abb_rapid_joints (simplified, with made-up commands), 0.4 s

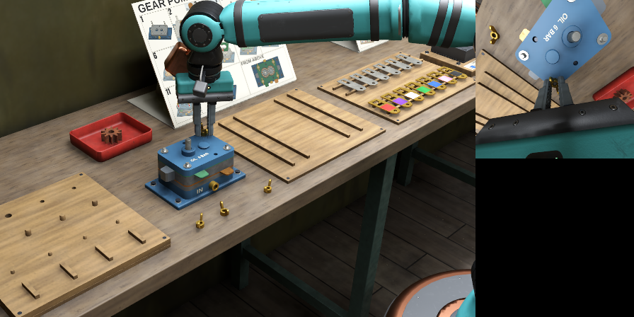R joints 23 8 91 0 81 70, 688 -271 94, 0 0 -100, 100 -6 0, 15. Camera 938 950 795, -22 -82 -53, -97 24 3
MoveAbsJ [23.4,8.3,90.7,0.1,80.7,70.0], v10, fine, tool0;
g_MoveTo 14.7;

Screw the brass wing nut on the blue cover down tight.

MoveAbsJ [23.3,8.4,90.5,0.1,80.8,111.1], v10, fine, tool0;
g_MoveTo 0.0;
